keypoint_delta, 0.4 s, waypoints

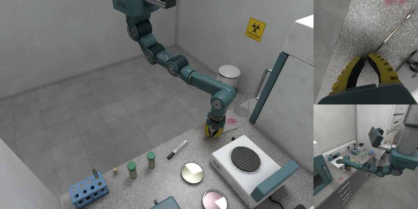R 261 815 613, 0 100 0, 97 0 -26, 12. Base. Camera 1739, -1 70 71, 100 2 0

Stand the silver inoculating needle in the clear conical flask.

R507497500509501509491501493 B500500500
